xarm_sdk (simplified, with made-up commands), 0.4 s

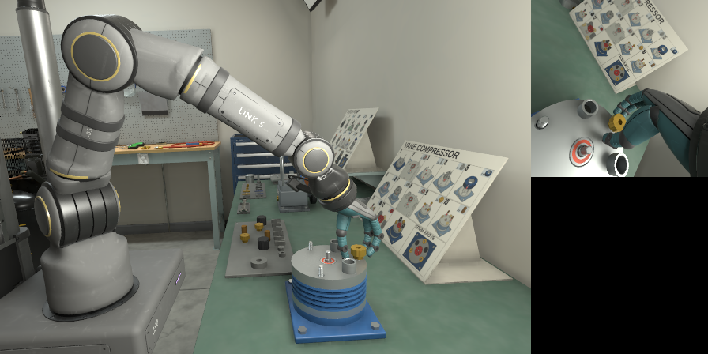R 534 24 113, -2 -1 -100, 94 33 -2, 35, tips 13 16 105, 20 63 105, 5 63 105. Base. Camera 360 -504 368, 2 98 -20, 100 -3 -4
arm.set_servo_cartesian([534.5, 23.6, 113.4, -178.7, 0.4, 109.4])
arm.set_gripper_position(365)
arm.move_thumb(12.7, 15.7, 104.9)
arm.move_index(19.8, 62.8, 105.1)
arm.move_middle(5.3, 63.0, 105.2)
base.move(0.0, 0.0, 0.0)

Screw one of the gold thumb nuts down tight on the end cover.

arm.set_servo_cartesian([537.7, 22.7, 119.2, -179.8, -0.2, 168.2])
arm.move_thumb(12.7, 15.4, 104.9)
arm.move_index(19.8, 62.9, 105.0)
arm.move_middle(5.4, 63.1, 105.2)
base.move(0.0, -0.2, 0.0)
